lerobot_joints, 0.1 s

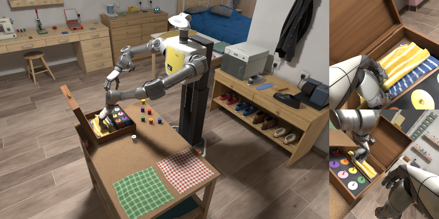R joints 30 64 -46 140 27 -73 62, 544 -224 167, 13 4 -99, 96 25 14, 59, tips 12 13 134, 25 88 135, 6 88 135, -11 89 131. L joints 83 28 -100 86 62 -57 86, 687 -1 46, -26 1 -96, -96 4 26, 40, tips 14 -23 134, 25 -79 135, 7 -79 135, -12 -80 132. Torso joints 723. Base. Camera 1041 1199 1054, -46 -66 -59, -83 56 2
{"right_j1.pos": 29.9, "right_j2.pos": 64.1, "right_j3.pos": -45.5, "right_j4.pos": 139.6, "right_j5.pos": 26.9, "right_j6.pos": -72.6, "right_j7.pos": 61.5, "right_grip.pos": 57, "right_thumb_x.pos": 12.4, "right_thumb_y.pos": 12.9, "right_thumb_z.pos": 134.0, "right_index_x.pos": 24.8, "right_index_y.pos": 88.4, "right_index_z.pos": 135.2, "right_middle_x.pos": 6.4, "right_middle_y.pos": 88.4, "right_middle_z.pos": 135.1, "right_ring_x.pos": -11.4, "right_ring_y.pos": 88.8, "right_ring_z.pos": 131.1, "left_j1.pos": 82.6, "left_j2.pos": 27.9, "left_j3.pos": -100.3, "left_j4.pos": 86.5, "left_j5.pos": 62.5, "left_j6.pos": -57.2, "left_j7.pos": 86.0, "left_grip.pos": 38, "left_thumb_x.pos": 14.0, "left_thumb_y.pos": -23.1, "left_thumb_z.pos": 134.3, "left_index_x.pos": 24.5, "left_index_y.pos": -78.7, "left_index_z.pos": 135.2, "left_middle_x.pos": 6.7, "left_middle_y.pos": -79.0, "left_middle_z.pos": 135.2, "left_ring_x.pos": -11.6, "left_ring_y.pos": -79.6, "left_ring_z.pos": 131.7, "t1.pos": 723.5, "forward.pos": 0.0, "left.pos": 0.0, "turn_left.pos": 0.0}

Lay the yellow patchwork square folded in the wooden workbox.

{"right_j1.pos": 30.0, "right_j2.pos": 64.1, "right_j3.pos": -45.5, "right_j4.pos": 139.6, "right_j5.pos": 26.9, "right_j6.pos": -72.6, "right_j7.pos": 61.5, "right_grip.pos": 58, "right_thumb_x.pos": 11.9, "right_thumb_y.pos": 11.9, "right_thumb_z.pos": 133.8, "right_index_x.pos": 25.0, "right_index_y.pos": 89.4, "right_index_z.pos": 135.2, "right_middle_x.pos": 6.4, "right_middle_y.pos": 88.5, "right_middle_z.pos": 135.0, "right_ring_x.pos": -11.3, "right_ring_y.pos": 88.9, "right_ring_z.pos": 131.1, "left_j1.pos": 82.6, "left_j2.pos": 28.0, "left_j3.pos": -100.5, "left_j4.pos": 86.8, "left_j5.pos": 61.3, "left_j6.pos": -57.2, "left_j7.pos": 86.8, "left_grip.pos": 34, "left_thumb_x.pos": 14.5, "left_thumb_y.pos": -27.1, "left_thumb_z.pos": 134.3, "left_index_x.pos": 24.5, "left_index_y.pos": -76.2, "left_index_z.pos": 135.2, "left_middle_x.pos": 6.7, "left_middle_y.pos": -75.5, "left_middle_z.pos": 135.2, "left_ring_x.pos": -11.6, "left_ring_y.pos": -75.1, "left_ring_z.pos": 131.7, "t1.pos": 723.4, "forward.pos": 0.0, "left.pos": 0.0, "turn_left.pos": 0.0}
